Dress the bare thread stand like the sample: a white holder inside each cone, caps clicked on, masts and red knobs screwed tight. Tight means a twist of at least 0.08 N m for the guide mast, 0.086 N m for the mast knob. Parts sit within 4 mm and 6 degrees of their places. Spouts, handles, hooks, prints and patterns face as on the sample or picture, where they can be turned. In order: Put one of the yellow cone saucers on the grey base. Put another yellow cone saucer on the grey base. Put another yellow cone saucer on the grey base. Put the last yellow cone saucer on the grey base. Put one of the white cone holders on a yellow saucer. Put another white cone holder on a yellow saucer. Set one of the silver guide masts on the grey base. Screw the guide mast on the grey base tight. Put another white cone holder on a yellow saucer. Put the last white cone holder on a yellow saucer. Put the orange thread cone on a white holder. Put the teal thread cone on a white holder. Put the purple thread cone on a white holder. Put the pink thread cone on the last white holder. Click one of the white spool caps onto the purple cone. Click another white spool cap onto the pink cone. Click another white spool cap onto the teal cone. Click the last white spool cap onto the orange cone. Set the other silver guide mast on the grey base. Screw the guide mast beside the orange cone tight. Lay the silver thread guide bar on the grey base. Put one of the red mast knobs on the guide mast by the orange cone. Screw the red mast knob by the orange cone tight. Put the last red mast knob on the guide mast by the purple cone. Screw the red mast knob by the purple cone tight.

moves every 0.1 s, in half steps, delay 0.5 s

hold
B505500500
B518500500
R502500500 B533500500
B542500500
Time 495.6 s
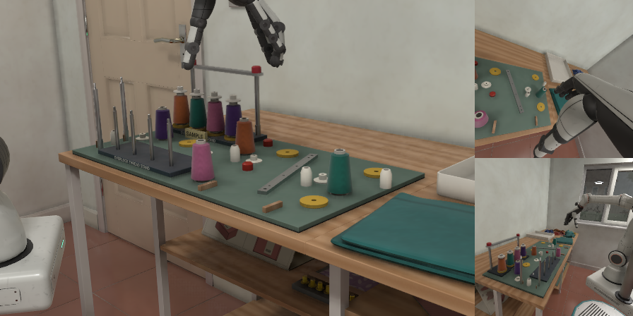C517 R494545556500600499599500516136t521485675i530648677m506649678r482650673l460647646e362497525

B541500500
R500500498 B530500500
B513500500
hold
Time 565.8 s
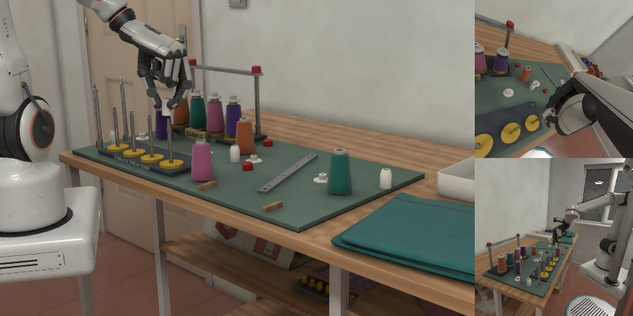C517 R455576617501600499600499492014t521547677i534584679m509580677r485561579l469560572e392482520

R500556498
R500566498
R500570498502500500500t503513496i498488496
R500568498t503515496m500498500
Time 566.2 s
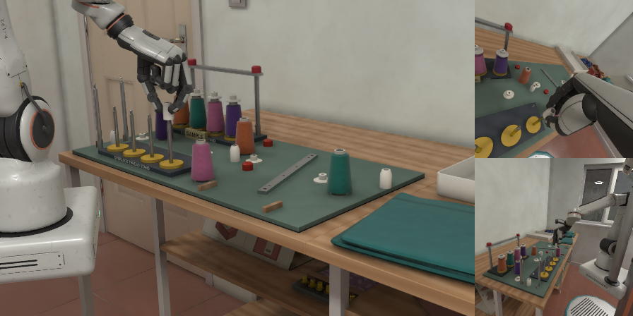C517 R455579616504600504600497492014t521547677i534584679m509580677r485561579l469560572e391482517

R500562496i498487496
R500548498
R500532498m500498499
R500512498
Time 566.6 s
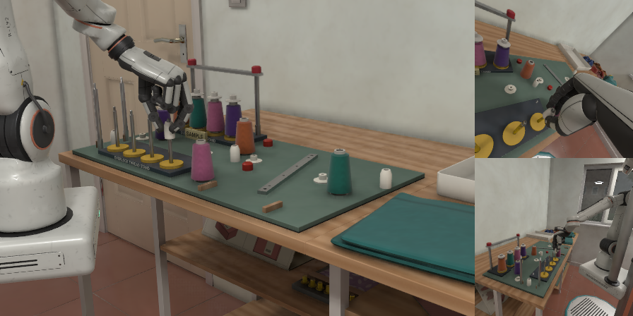C517 R455592616504600504600496492014t522547677i534584679m509580677r485561579l469560572e393481523

hold
hold
R500500498
Rt503511497i497490497
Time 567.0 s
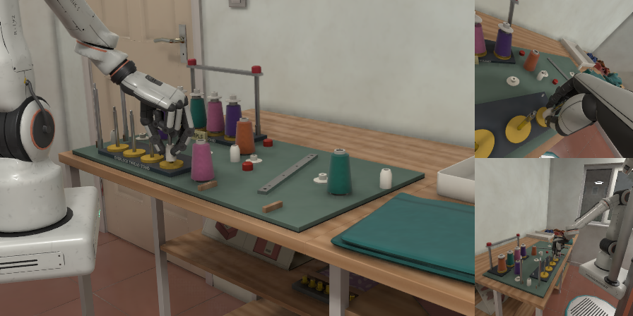C517 R455605616504600504600496492013t521547677i535584679m509580678r485561579l469560572e395481530

Rt501504499i499497499m500499500
R502502498t500499500i500501500m500501500
Rt500499500m500502500
R500498498t500498500i500502500m500503500
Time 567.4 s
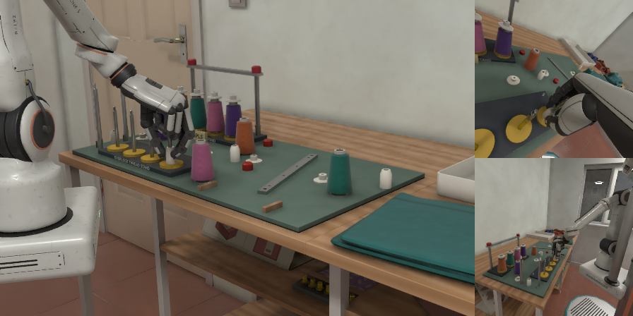C517 R455606616504600505600496492013t521548677i535584679m509580678r485561579l469560572e395481531

Rt500498500i500502500m500503500
R500498498t500495499i500507499m500507500r500499502l500499502
Rt500492500i499510499m500512500l500500504
Rt500495500i499507499r500497508l501498505
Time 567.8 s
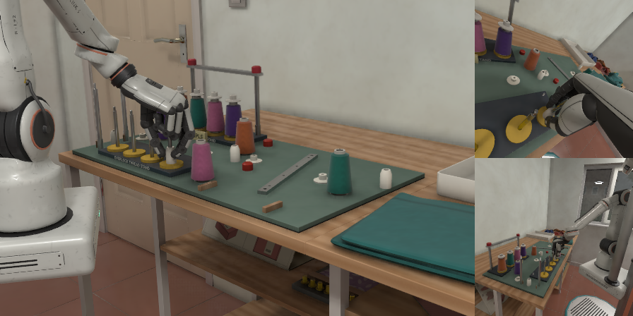C517 R455606616504600505600496492016t521546677i535585679m509580677r485561579l469560572e395481532

Rr500498505l502497508
R500488498r501496506l501498505
R500468498r501498505
R500444498l501500502
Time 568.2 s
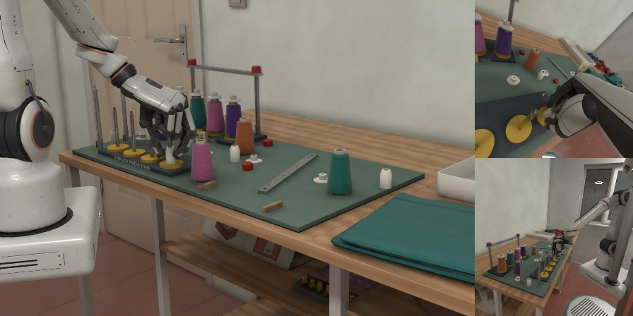C517 R455606616504600505600496492025t521542676i535590678m509587677r485560581l468559573e395481531

R500422498r500500503l501500502
R500408498r499501502l500500502
R502402500r499501502l500499502
R519418508498502502500r500501502
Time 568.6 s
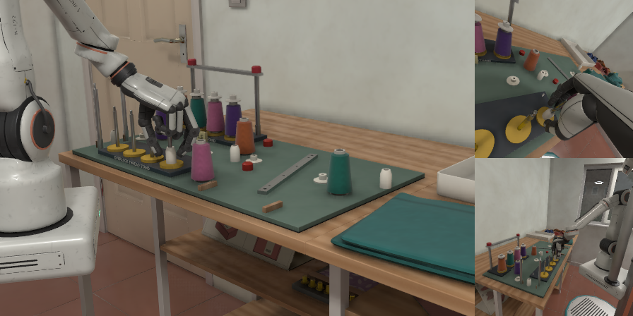C517 R455604616504600505600496492036t521538677i534595678m509595678r486556588l469556581e395481531

R554450523496506502500
R585484536496510504500
R595508539496512504500
R593526537496512502500
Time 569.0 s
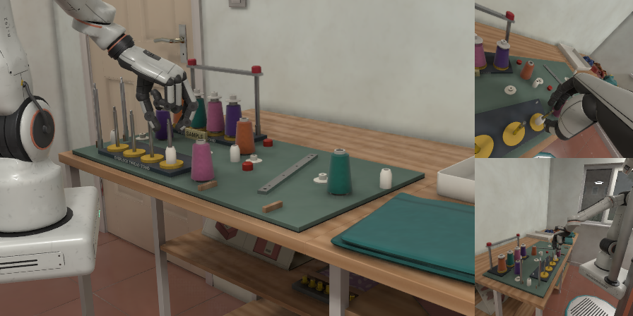C517 R455587616505600505600496492036t521538677i534595678m509595678r486556592l469556583e392481521

R585546536498510500500
R575562531500508500500
R564570524500508500500
R548566519500506498500
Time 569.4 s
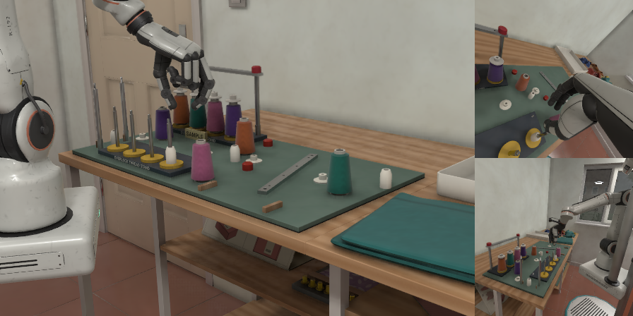C517 R468578622502600502599498487036t521538677i534595678m509595678r486557594l469555584e393481527

R527552509500504498500
R510534503
R502518500
hold
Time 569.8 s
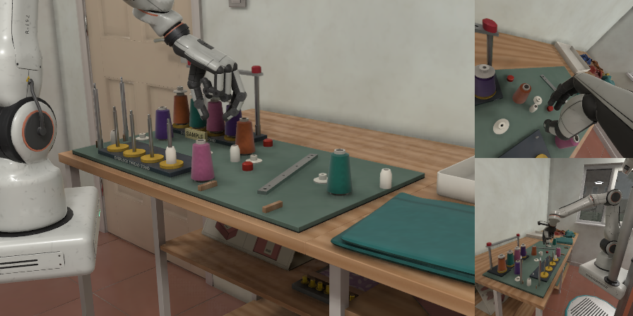C517 R485589629499600499598500480036t521538677i534595678m509595678r486557594l469555584e403482546

R500500498
hold
hold
R505512507500500498500
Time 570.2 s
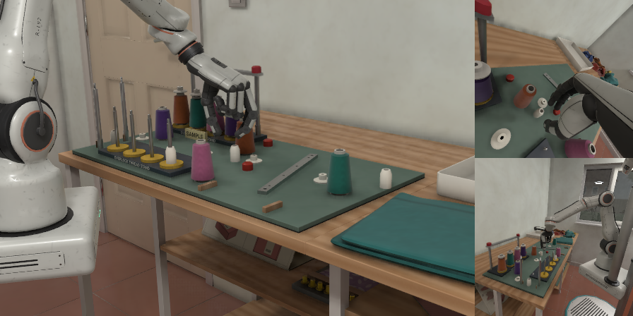C517 R490599631499600499597501477036t521538677i534595678m509595678r486557594l469555584e410485556

R513524515
R513532515
R509530509
R504526502
R500522500502500498500
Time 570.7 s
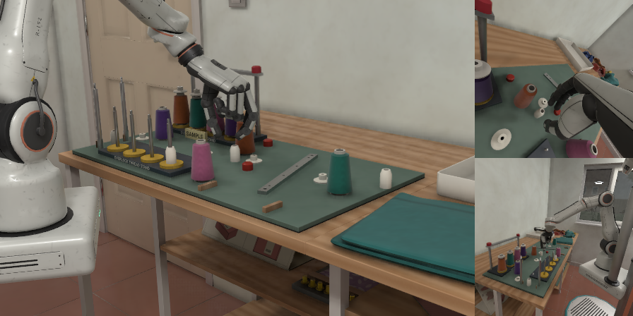C517 R490599631500600499597500477036t521538677i534595678m509595678r486557594l469555584e410486556

R498522498
R498518498
R498510498
hold
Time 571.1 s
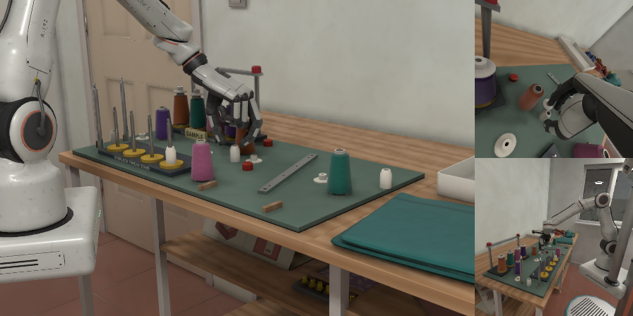C517 R493606634500600499597499477036t521538677i534595678m509595678r486557594l469555584e413488561

hold
R500498498
Rt500503500i500498500m500498500
R500500498t500505500i500496500m500496500
